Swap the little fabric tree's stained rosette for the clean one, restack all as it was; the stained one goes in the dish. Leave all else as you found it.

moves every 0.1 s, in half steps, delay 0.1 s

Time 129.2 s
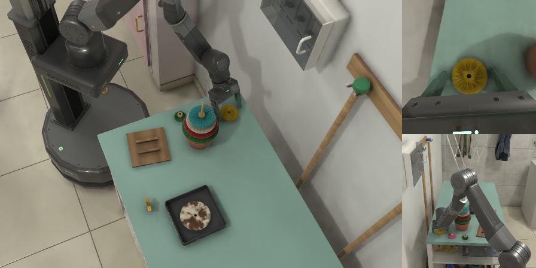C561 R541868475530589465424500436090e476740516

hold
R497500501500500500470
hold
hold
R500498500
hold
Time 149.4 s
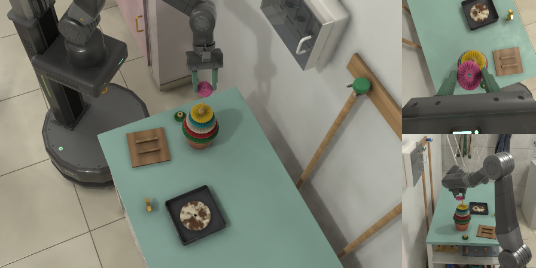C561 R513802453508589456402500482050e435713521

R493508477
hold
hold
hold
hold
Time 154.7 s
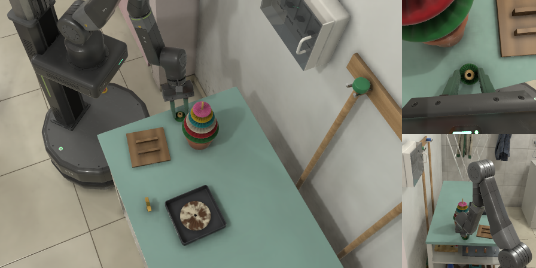C561 R494865470512589456403500474034e459728507

hold
hold
hold
R497480501
R498456499
R499428497
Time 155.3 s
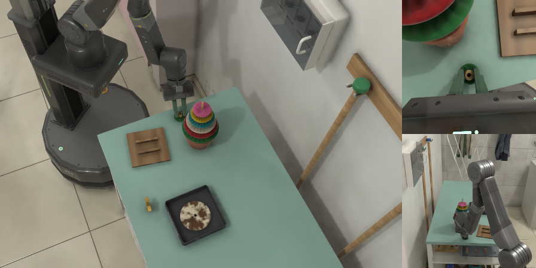C561 R494864470512589456403500474020e458727508

R501410498498500499500
R501400498
R501396498
R502396496
R503398495
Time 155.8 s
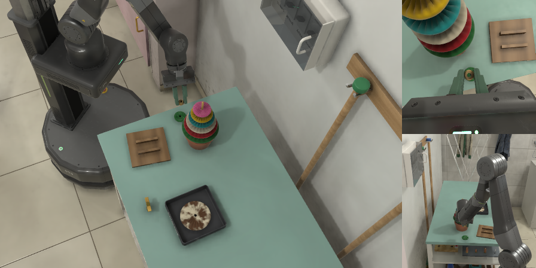C561 R494840469513589456403501474020e440715520

R507398490
R510398485
R513402477500502500500
R518408471500504500500
R528426460500506500500
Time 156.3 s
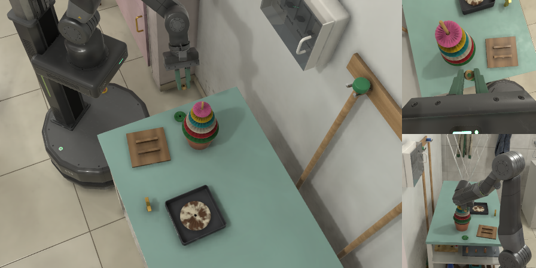C561 R497813466512589456403501474020e423708526

R538448449499506502500
R547476436499508502500
R551496431500510500500
R541508442
R527510462
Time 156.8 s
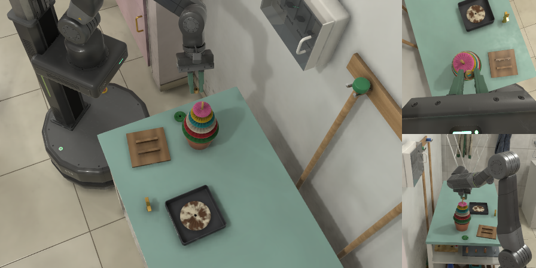C561 R508802452509589456402500481020e431711521

R511506481
hold
R499498502498500499500
hold
hold
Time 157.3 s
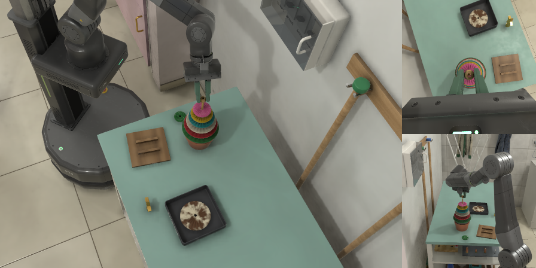C561 R512803446509589455402500482020e436713518

R499506502
R500514500
R498520499
R497524501
R497528501
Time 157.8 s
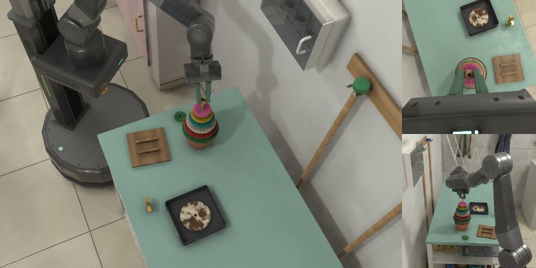C561 R512806446509589455402500482020e438714517

R499532502
R499528502
R497522501
R497512501
R497506501500500500517
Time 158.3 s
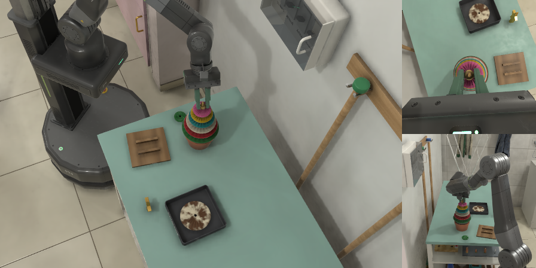C561 R512814446509589455402500482020e441715516

hold
hold
hold
hold
hold
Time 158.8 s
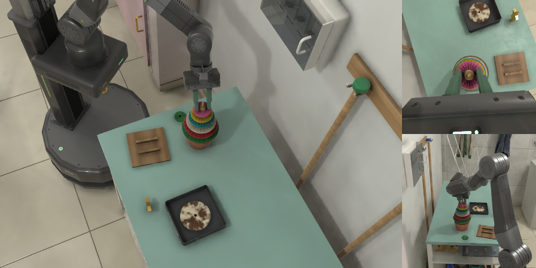C561 R512815446509589455402500482037e441716516

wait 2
R495496520
R490492539500500500526
R473488560500498500500
R456490572500496500500
R447500568500494500500
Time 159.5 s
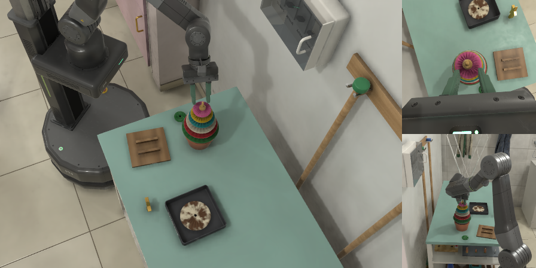C561 R509814453509589455402500481037e437713520

R448516553500492500500
R455548538500492500500
R464576529502492501500
R474592521
R482596514
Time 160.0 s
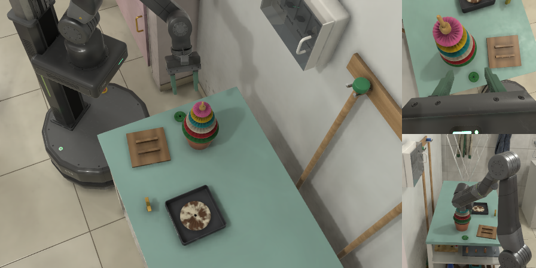C561 R497823467512589456403500475063e429710525

R489598508
R493598505
R494598504
R496592505
R498572504
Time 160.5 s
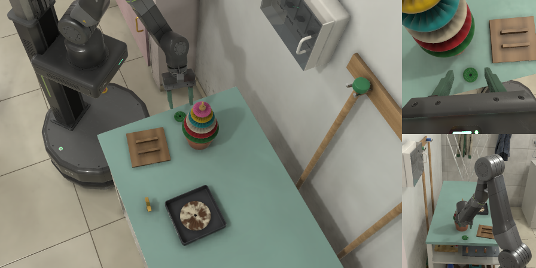C561 R494849469511589456403499474063e448719517

R496550503
R497524501
hold
hold
hold
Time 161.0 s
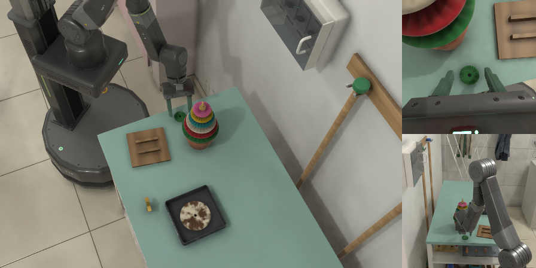C561 R494861469511589456403500474063e456725510

hold
R499512502
R499524502
R500528500
R500524500
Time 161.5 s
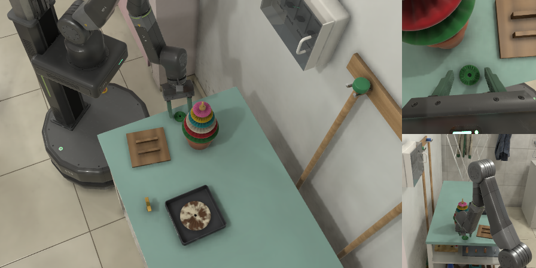C561 R494865469511589456403500474063e458727508

R499516502
R497508501
hold
hold
hold
R499498502501500498475
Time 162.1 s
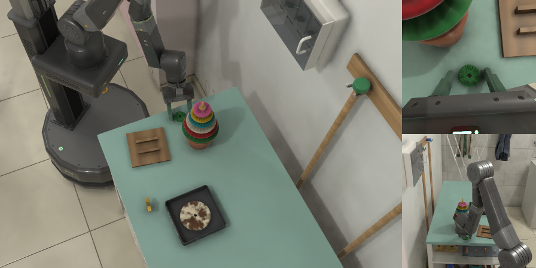C561 R494868469512589456403500474063e461730505

hold
hold
hold
hold
hold
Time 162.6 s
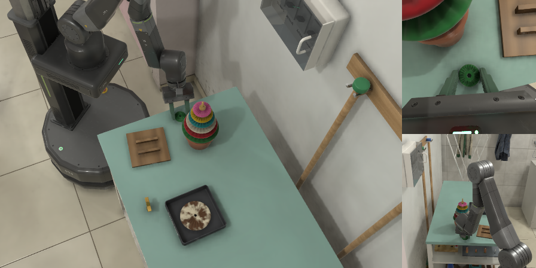C561 R494868469512589457403501474042e460729505

hold
hold
hold
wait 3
R498480499
R498456499
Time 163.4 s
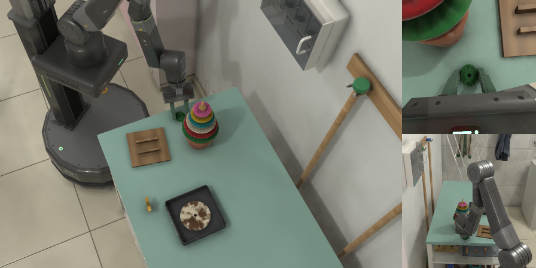C561 R494867469512589457403501474038e460729505

R500426500498500499500
R500406500
R501396498
R502396496
R503396495
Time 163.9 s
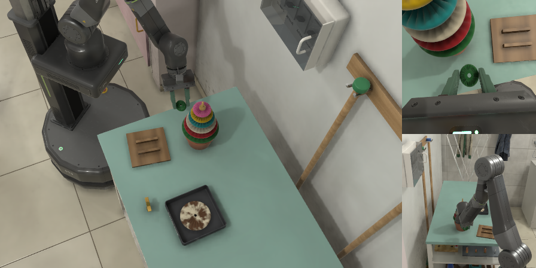C561 R494845468513589456403501474038e446718517

R503394495
R506394492
R509396486
R514398480499502502500
R518404473499504502500
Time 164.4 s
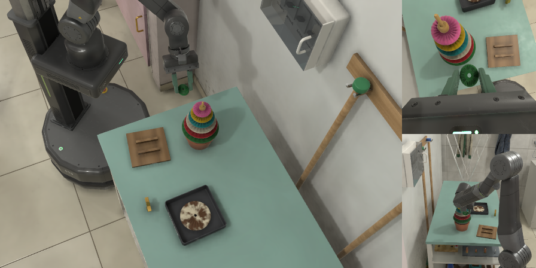C561 R496817466513589456403501474038e426709525

R527422462500506500500
R537444451500506500500
R546472438499508502500
R551494431499510502500
R542508440
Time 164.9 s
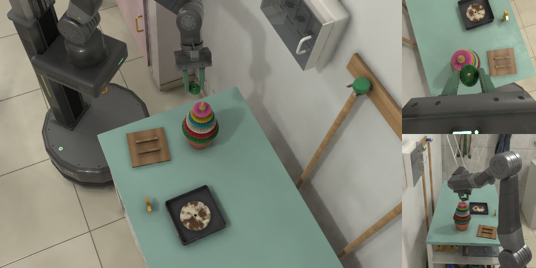C561 R506801453509589456402500480038e428710523

R528512460498502499500
R513506482
hold
hold
R497498501
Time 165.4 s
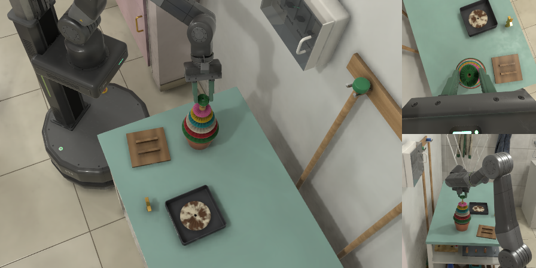C561 R512803446508589455402500482038e437714518

hold
R498504499
R497512501
R497518501
R497522501
R499524502
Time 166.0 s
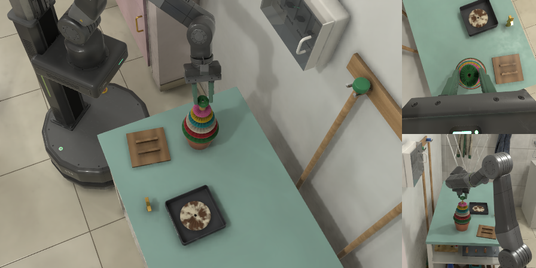C561 R512806446508589455402500482038e438714517

R499524502
R497518501
R497508501501500498524
R497502501
R497500501500500500500
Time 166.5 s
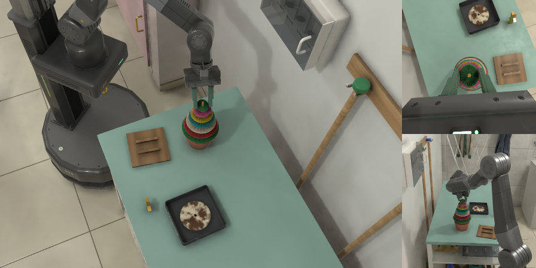C561 R512811446508589455402500482038e440715516

hold
hold
hold
R497484501
R496472498
R485472481
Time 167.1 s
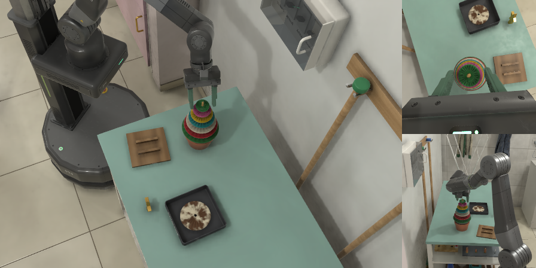C561 R512810446508589455402500482062e439715516

R471480459
R456486434500498500500
R446490418500496500474
R441494411500494500500
R441496411500494500500
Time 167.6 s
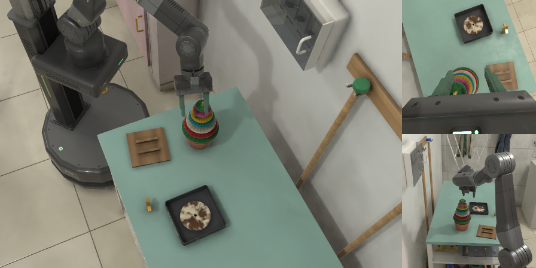C561 R504805432509589456402500480062e435714512

R443496412498494499500
R442498414
R442498414500496500500
R442500414499496502500
R444504415499496502500
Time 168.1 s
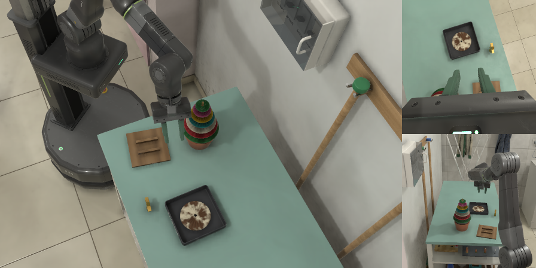C561 R489805408512589457403501475036e433716502

R444510415498494499500
R444524417498494499500
R448540424500496500500
R458560435500498500500
R468578451
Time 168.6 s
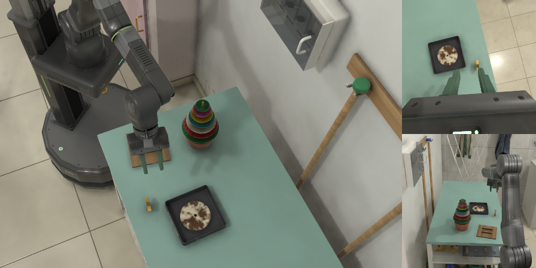C561 R475811385514589457404501471036e432722487

R480590473
R491598491
R497600501
R498596504
R500576504
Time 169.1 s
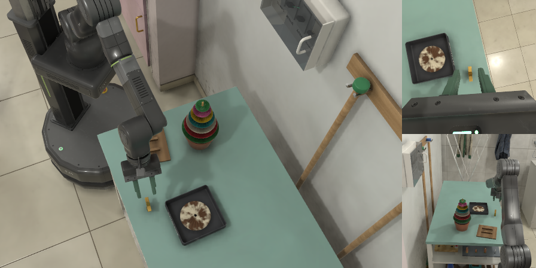C561 R470836377514589457404500471036e436732474

R500552504
R501526503
hold
hold
hold
